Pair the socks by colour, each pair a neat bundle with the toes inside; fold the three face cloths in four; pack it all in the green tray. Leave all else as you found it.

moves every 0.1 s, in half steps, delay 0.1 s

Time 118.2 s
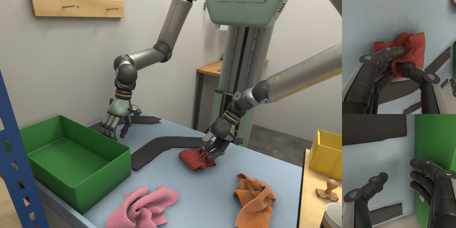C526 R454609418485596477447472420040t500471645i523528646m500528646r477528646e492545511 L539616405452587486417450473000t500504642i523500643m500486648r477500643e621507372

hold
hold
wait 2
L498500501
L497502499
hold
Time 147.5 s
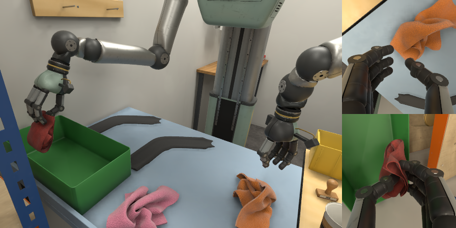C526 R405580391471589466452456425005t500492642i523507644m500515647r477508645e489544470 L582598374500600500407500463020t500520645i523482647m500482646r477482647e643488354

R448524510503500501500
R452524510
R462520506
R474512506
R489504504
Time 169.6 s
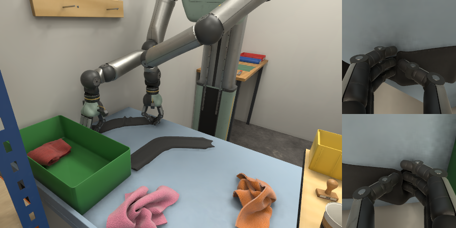C526 R423624447497600496445495417002t500492640i523511644m500513644r477511644e479545518 L484623478502600500400502499001t500507639i523488644m500488644r477489644e535513442

R506504506t500504499i500497499 Li500503500m500503500r500503500
Rt500505499i500497500m500494499r500497500 Lt500496500i500503500m500503500r500503500
R506506506r500497500 Li500503499m500504500r500503500
R506506506i500498500m500493499 L502502499t500496499i500503499m500504500r500503500
Rt500505498i500498500m500492499r500497500 Li500503500m500505500r500503500
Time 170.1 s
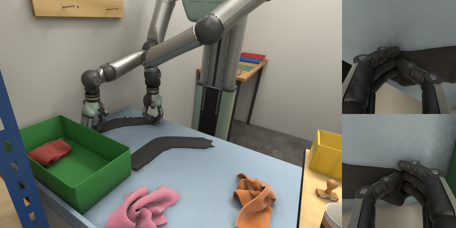C526 R423624447497600496445495417001t500494641i523507644m500513645r477507644e479545518 L485623478503600500400503499000t500503640i523492644m500490644r477493643e535513442

R506506506t500506498i500498500 Lt500496499
Rm500491498 Li500502500r500502500
Ri500498500r500497500 Lt500495498i500502500m500506499r500502500
R506506506t500507497i500498499m500490497r500497499 Lt500494498m500507499r500502500
Li500502500r500502500
Ri500498500
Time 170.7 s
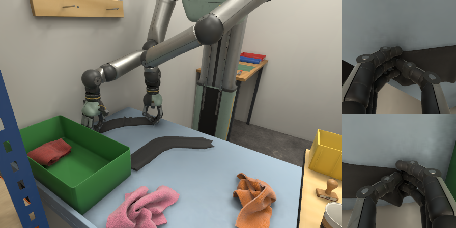C526 R423624447497600496445495417000t500495641i523503643m500513646r477504644e480545519 L485623478502600500400502499000t500503641i523496644m500490645r477496644e535513442

Ri500499500 Lt500494497i500502499m500508498r500502499
Lr500502499
Ri500499500m500489498 Lt500493497
Li500501500
Lr500501500
Rt500507497m500489497r500498500
Lm500509498r500501500
Rt500508497 Lt500494497
Ri500499500m500488497 L504502500t500499499i500497501m500506499r500498501
Rt500508496 L504500500500498500500t500506503i500494503m500502501r500494503
Rr500498500 L504498500501498497500t500509504i500492503m500500501r500492503
Rr500498499 L503494501t500509503i500492502m500498500r500492502
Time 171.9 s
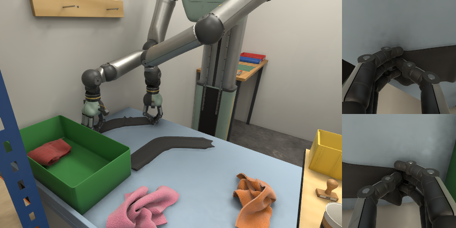C526 R423623447497600496445495417000t500495642i523501644m500513647r477502644e480545519 L485623478502600500400502499000t500504642i523497644m500491646r477497644e535513442

Rt500509496i500499500m500487496 L503492501499500498500t500511502i500491501m500493500r500491501
L502490499499500498500t500514501i500490501m500490500r500490501
L503490501501500497500t500513500i500488500m500489500r500488500
L503492501t500513500i500488500m500489500r500488500
Rr500499500 L502494499t500511500i500489500m500489500r500489500
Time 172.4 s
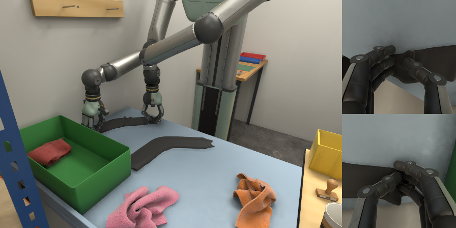C526 R423623447497600496445495417000t500496642i523500644m500513647r477501643e480546519 L485621478505600500400505498018t500519645i523483647m500483646r477483647e534512442

L502494499i500492500r500492500
L503496501499500498500
hold
hold
Ri500499500
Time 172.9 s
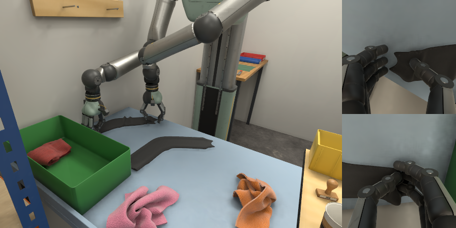C526 R423623447497600496445495417000t500496642i523500644m500513647r477501644e480545519 L485620478506600500400506498039t500529645i523472646m500472646r477472646e533512443

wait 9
L503500498
R510508501 L509500495 B500497500
R516508495 L514498492 B500493500
R519508493r500499500 L515498491 B500490500
R521508492 L515500491 B500490500
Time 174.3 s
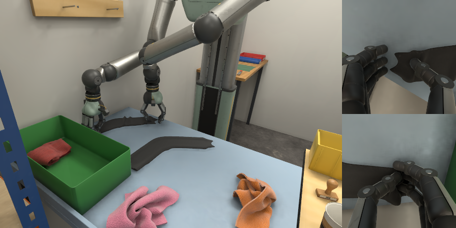C526 R423623447497600496445495417000t500496642i523499644m500513647r477501644e479546520 L486620478506600500400506498040t500530645i523472646m500472646r477472646e533512442

R518508494t500509495 L514500492 B500491500
R513508499m500486496 L510500494 B500494500
R510508501 L505498497
R506508503502500499500
R505508504
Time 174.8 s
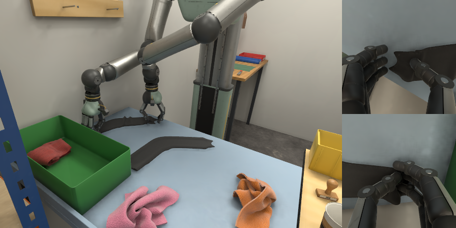C526 R423623448497600496445495417000t500496642i523499644m500513647r477500644e477546521 L485620479506600500400506498040t500530645i523472646m500472646r477472646e532512441

hold
hold
R501498502500500500500
hold
Rt500510495r500499499
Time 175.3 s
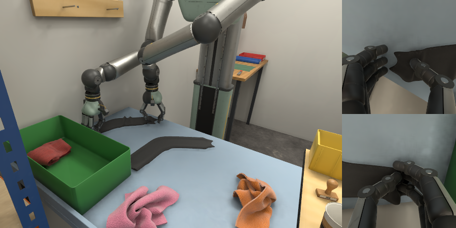C526 R423623448497600496445495417000t500496642i523499644m500513647r477500644e477546521 L485620478506600500400506498040t500530645i523472646m500472646r477472646e532512441

hold
R504500502 L502500499500498500500
R503498505 L499500498
R503498510 L495502499500496500500
R503498512 L495502499500494500500
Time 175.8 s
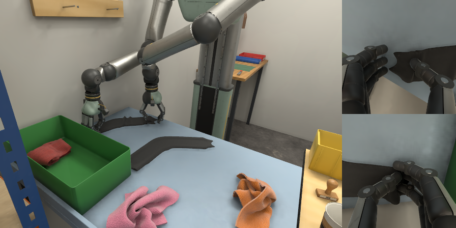C526 R423623448497600495445495417000t500496642i523499644m500513648r477499643e477546522 L485620478506600500400506497040t500530645i523472646m500472646r477472646e532512441

R503496512 L495502499500494500500
R504494514 L492504498500492500500
R504494514 L492504498500492500500
R502496511 L495502499500494500500
R501496509 L496502498500496500500
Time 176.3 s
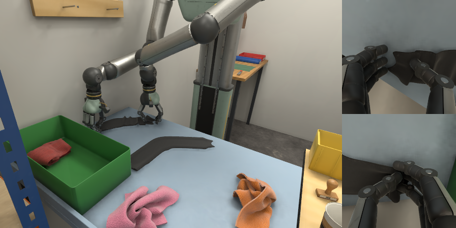C526 R423622451497600496445495417000t500497642i523499644m500513648r477499643e479547524 L482621477507600500401507491040t500529645i523472646m500472646r477472646e531512443

R502496508 L497502499500496500500
L500502500
Rr500499500
Lt500503501
hold
hold
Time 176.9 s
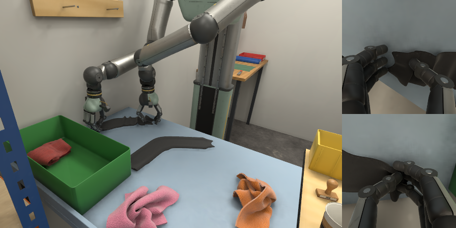C526 R423622453497600496445495417000t500497642i523499644m500513648r477499643e479547526 L481622477507600500401507488039t500528644i523472646m500472646r477472646e530512444

Ri500499499 Lt500504501
hold
L503504501
Lt500505501
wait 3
Lt500506501
hold
L503504501
Lt500506502
hold
Lt500507502
hold
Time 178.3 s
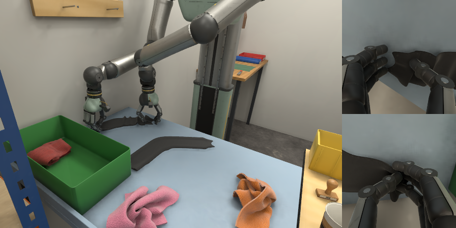C526 R423622453497600496445495417000t500497642i523498643m500513648r477499643e479547525 L481622477506600500401506488039t500529645i523472646m500472646r477472646e531513444

hold
L502502499502500499500
L502498499501500502500t500509501i500498500m500499500r500498500
L502494499t500513501i500495500m500495500r500495500
L502490499501500502500t500516500i500491500m500492500r500492500
R503498501 L500488500499500503500t500514499m500492500r500492500
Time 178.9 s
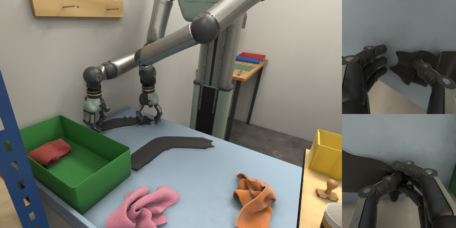C526 R423622453497600496445495417000t500497642i523498643m500513648r477499643e479547525 L481621477505600501401505488049t500537646i523470646m500470646r477469646e531512443

L500490500500500504500t500505499r500495500
L500494500t500497499
L499498498t500494500
L497500499t500494500
L497500499
